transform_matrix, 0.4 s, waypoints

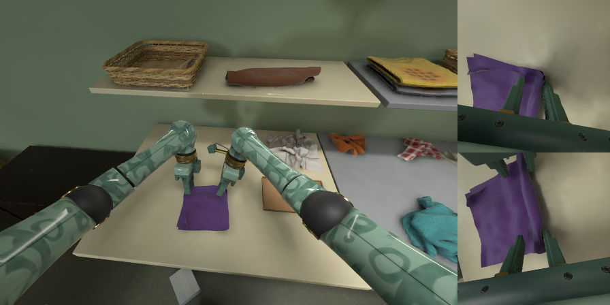R 486 72 852, -27 34 -90, 96 1 -28, 30. L 483 187 850, -27 -1 -96, 96 -1 -27, 30. Base. Head 6 46. Camera 136 8 1405, 69 7 -72, 10 -99 0
right matrix: 0.088 0.960 -0.266 0.486 0.940 0.008 0.341 0.072 0.330 -0.280 -0.902 0.852; gripper: 0.030
left matrix: 0.004 0.962 -0.272 0.483 1.000 -0.006 -0.007 0.187 -0.008 -0.272 -0.962 0.850; gripper: 0.030
base: 0.000 0.000 0.000
head: 0.101 0.800

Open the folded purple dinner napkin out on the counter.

right matrix: 0.073 0.975 -0.212 0.499 0.940 0.004 0.340 0.073 0.333 -0.224 -0.916 0.858
left matrix: 0.004 0.976 -0.218 0.496 1.000 -0.005 -0.005 0.187 -0.006 -0.218 -0.976 0.858
